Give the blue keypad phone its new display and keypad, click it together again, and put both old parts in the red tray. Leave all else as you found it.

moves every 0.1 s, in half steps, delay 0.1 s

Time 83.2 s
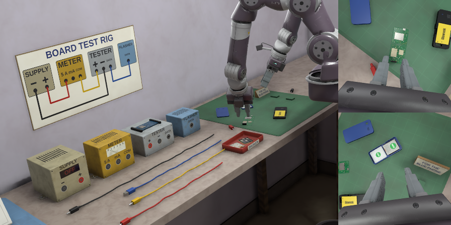C519 R586646734452587508518501598045e641535710 L554656671513589543596500471028e567539636

R523492497501466511500
R523492497501470511500
R519492497500476509500
R512496498500484504500
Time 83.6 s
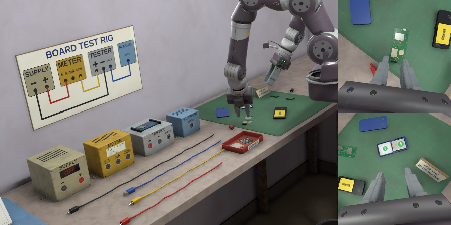C519 R591644734445583496493500600045e645535714 L554656671513589543596500471028e567539636

hold
hold
hold
hold
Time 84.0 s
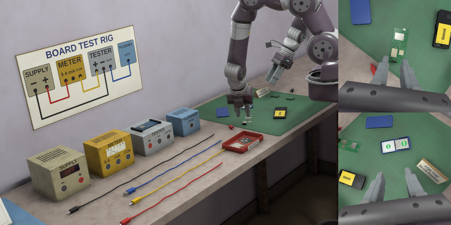C519 R592644734444582492486500599045e646535716 L554656671513589543596500471028e567539636

hold
hold
R499498498
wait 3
L503508505
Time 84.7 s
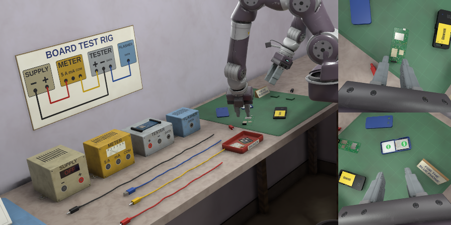C519 R592644734444582492486500599045e645535715 L554656671513589543596500471028e567539636

L505518509
L506528511502500499500
L505532509
L504530507
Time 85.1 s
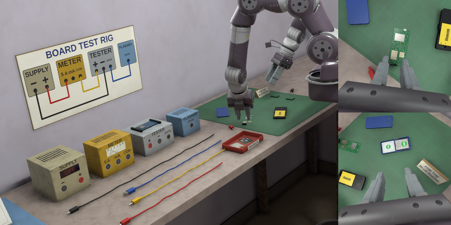C519 R592644734444582492486500599045e645535715 L555661673514589544596500471028e566542637

L502522504
L502512499
hold
hold
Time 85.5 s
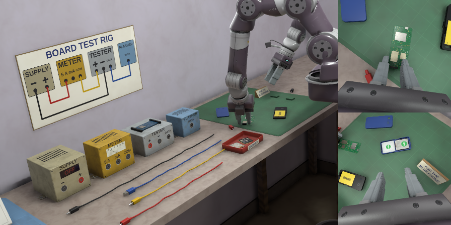C519 R592644734444582492486500599045e645535715 L555665674514589544596500471028e564547639

hold
L502498499500500500472
hold
hold
hold
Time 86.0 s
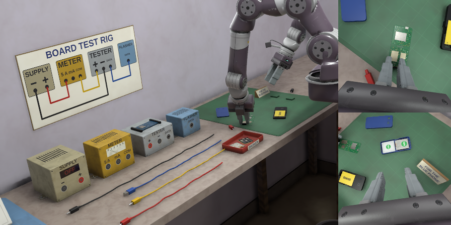C519 R592644734444582492486500599045e645535715 L555665674514589544596500471016e564547639

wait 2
L500486500
L501472502
L503454514500496500500
L507448530500492500500
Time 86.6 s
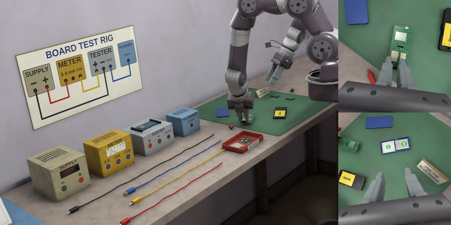C519 R592644734444582492486500599045e645535715 L555661674513589544596500471016e565545638

L509458559500484500500
L511474585500476500500
L512488603502472499500
L513494609502470499500
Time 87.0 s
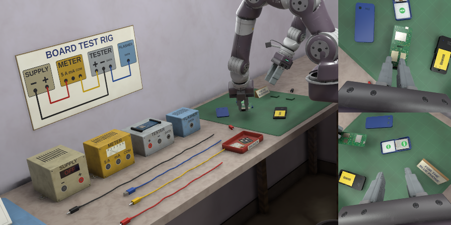C519 R592644734444582492486500599045e645535715 L556654688507589544599500484016e572538644

L512498612502468499500
L513500609503468501500
L512510589503474501500
L508522566503482501500
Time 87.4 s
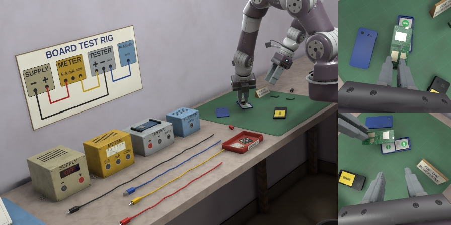C519 R592644734444582492486500599045e645535715 L559655711498589545600499506016e579541657

L504528537501490502500
L500526513
L500516500
hold
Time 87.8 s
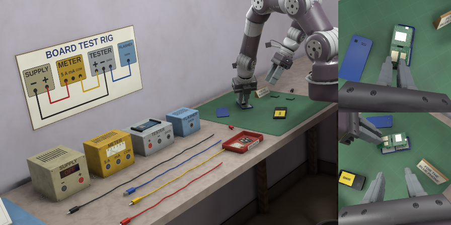C519 R592644734444582492486500599045e645535715 L560660718494589545599500512016e582547663

hold
hold
L506502503500498500500
L512504510
L514506513500498500500
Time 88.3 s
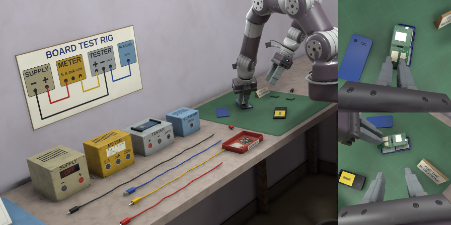C519 R592644734444582492486500599045e645535715 L560660718494589545599500512016e582548663

L514506513502498499500
L509506509
L504508500
L501506497
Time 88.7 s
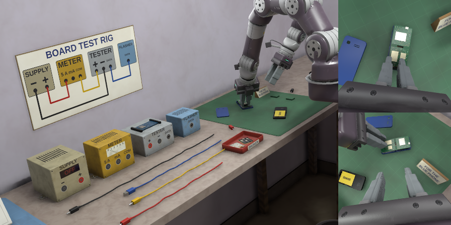C519 R592644734444582492486500599045e645535715 L562662721494589545599500514016e584550665

hold
L501504497
L502506499
L502504499
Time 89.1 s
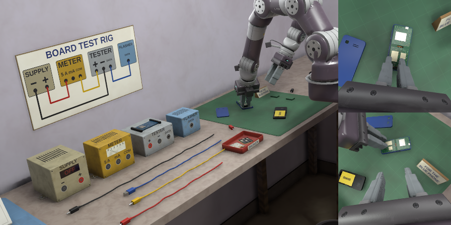C519 R592644734444582492486500599045e645535715 L562663720494589546599500514016e584552665

L501502497
hold
hold
L501502497497500499510
hold
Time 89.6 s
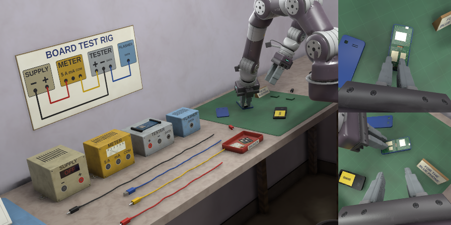C519 R592644734444582492486500599045e645535715 L562664721494589546599500514016e584552665

hold
hold
L501492497
L501484497
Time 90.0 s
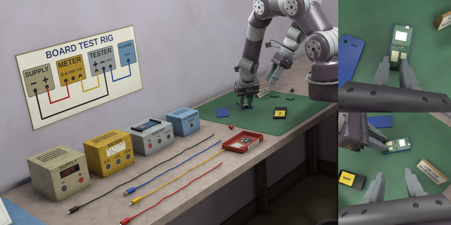C519 R592644734444582492486500599045e645535715 L562665721494589545599499514026e583552666

L501480511
L502482533
L503490548
L502500558
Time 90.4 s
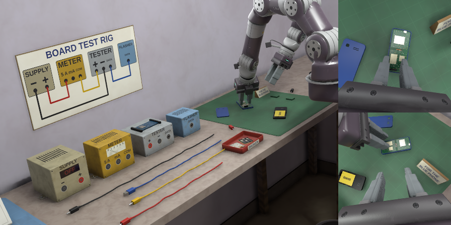C519 R592644734444582492486500599045e645535715 L562662722494589545599499514026e583550667

L500508547
L501516527
L500520509
L501518502
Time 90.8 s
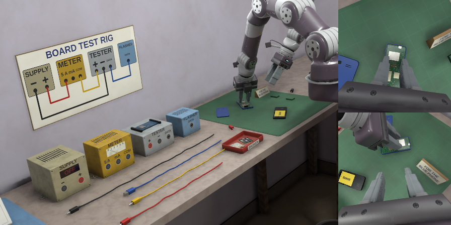C519 R592644734444582492486500599045e645535715 L563663733494589545599499514026e583553674

L500516500
L500520500
L500522500500500500500
L500524500
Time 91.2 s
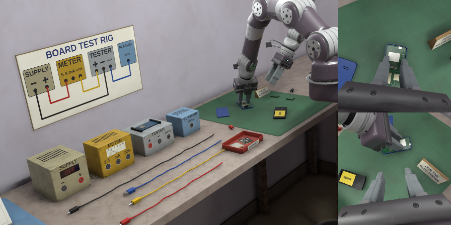C519 R592644733443582492486500599045e645535716 L562665734494589546599500514026e583555675

hold
hold
L500512500
L502498499
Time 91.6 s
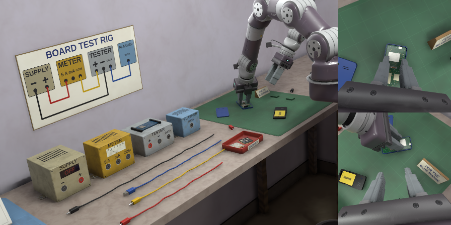C519 R592644733443582492486500599045e645535716 L562665734493589546599500514025e583555674

L504474495
L511450487500504500500
L525444466503510501500
L539458445502516499500
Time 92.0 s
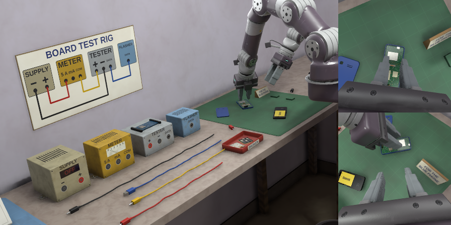C519 R592644734444582492486500599045e645535715 L564659732495589545599500512026e584550673

L552478427502520499500
L559492416502524499540
L564500411502524499500
L564502409502526499500
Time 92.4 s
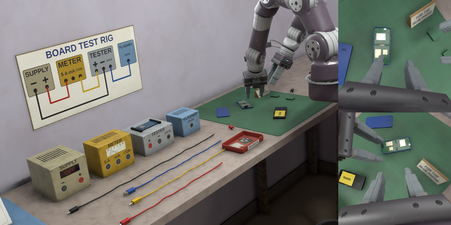C519 R592644734444582492486500599045e645535715 L574655718501588548600500498062e588543663

L566502408502526499500
L565500410502526499500
L560500418502524499500
L553502429502520499500
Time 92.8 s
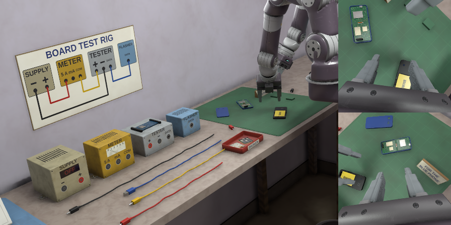C519 R592644734444582492486500599045e645535716 L587655700510587548598500480066e594540651

L536504449502514499500
L521506471499508498500
L510506488499504498500
hold
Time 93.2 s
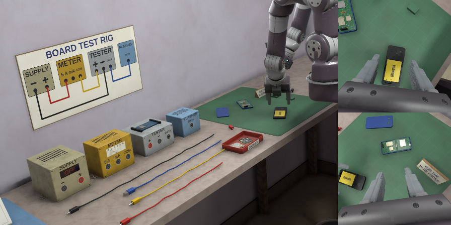C519 R592644734444582492486500599045e645535716 L594655691514587548596500472066e596539645

hold
L501498497
L501500497
L503508501
L504518507
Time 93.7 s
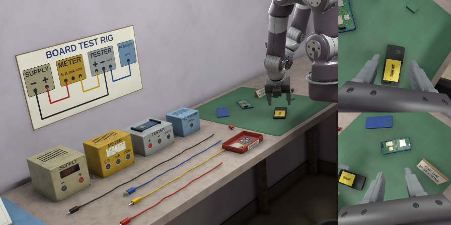C519 R592644734444582492486500599045e645535715 L594656691515587548596499471066e596540645

L506528511
L504532512
L503530505
L503522501501500502500
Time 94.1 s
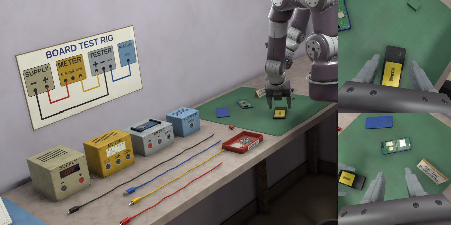C519 R592644734444582492486500599045e645535715 L595661693515587548596499471066e596545648

L502510499
L501502497
hold
L501498497500500500460
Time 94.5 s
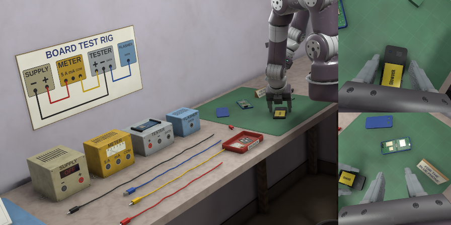C519 R592644734444582492486500599045e645535715 L595665694514587548596500471066e596548648

L501498497500500500460
L500498500500500500460
L500498500500500500490
L502500499500500500490
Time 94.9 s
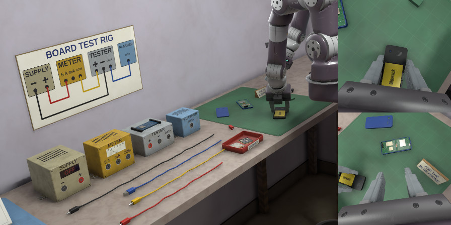C519 R592644734444582492486500599045e645535716 L595664693514587548596500471048e596548648

L501500497500500500490
hold
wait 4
L502488499
L500474500
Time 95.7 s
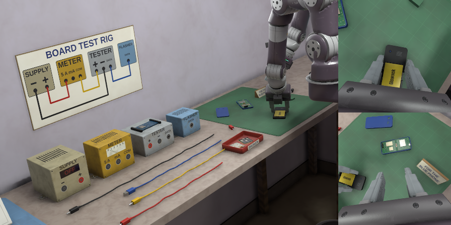C519 R592644734444582492486500599045e645535716 L595664693514587548596500471048e596548649

L494456506500498500500
L485446515500494500500
L467454536498488501500
L451470556498482501500
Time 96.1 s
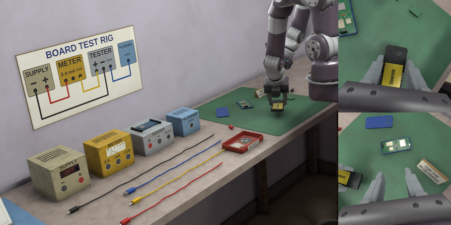C519 R592644734444582492486500599045e645535716 L592655696513587548597500474048e596541647

L436486571497478499500
L428494577498474501500
L424500579498474501500
L424498579498474501500
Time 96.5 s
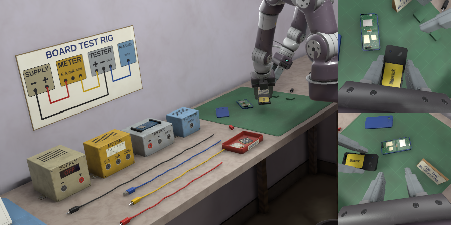C519 R592644734444582492486500599045e645535715 L579653711506588547600499490048e591539655

L424498579498472501500
L428500577499472503500
L443514562499478503500
L459526542499486503500
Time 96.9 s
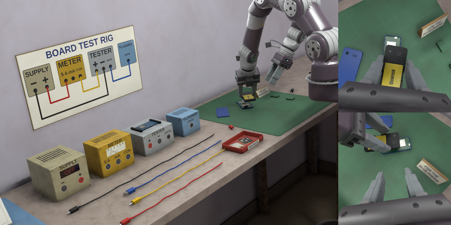C519 R592644734444582492486500599045e645535715 L565654725498589546600499507048e585543667

L478528523501492502500
L490522507
L500512500
L501504497
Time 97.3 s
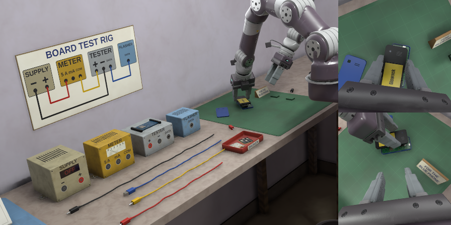C519 R592644734444582492486500599045e645535715 L560660731494589545599500514048e582550672

hold
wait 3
L503498496
hold
hold
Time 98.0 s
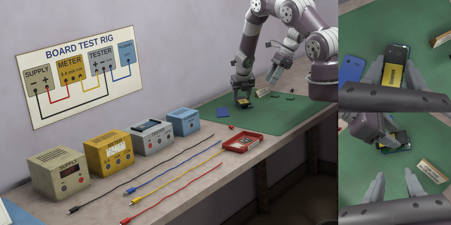C519 R592644734444582492486500599045e645535715 L560660731494589545599500514048e582550672

hold
L505502502
L511504508
L514504513
L514504513500498500500
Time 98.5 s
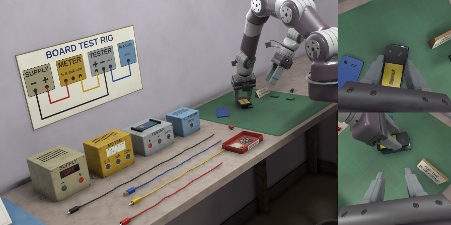C519 R592644734444582492486500599045e645535715 L561661732494589545599500514048e583551673

L508508507
L503508501
L501504497
L501502497
